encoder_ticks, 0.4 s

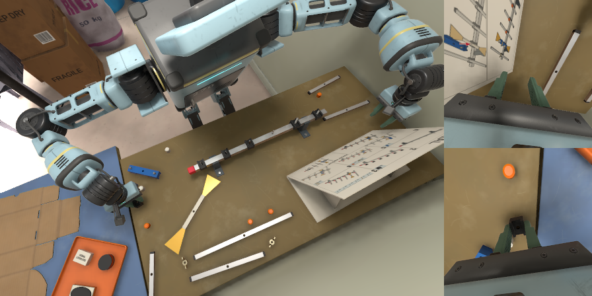R joints 132 101 -110 126 -97 85 -159, 327 -483 33, 0 0 -100, 7 -100 0, 27. L joints 136 64 -112 84 -82 84 -77, 540 467 90, -1 0 -100, -99 11 1, 45. Torso joints 362. Base. Camera 634 -199 779, -40 13 -91, 49 87 -9
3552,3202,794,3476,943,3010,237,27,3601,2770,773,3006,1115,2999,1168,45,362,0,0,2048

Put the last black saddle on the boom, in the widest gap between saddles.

3567,3142,877,3559,1012,3086,385,0,3638,2893,788,3141,1078,3044,1180,32,362,0,0,2048
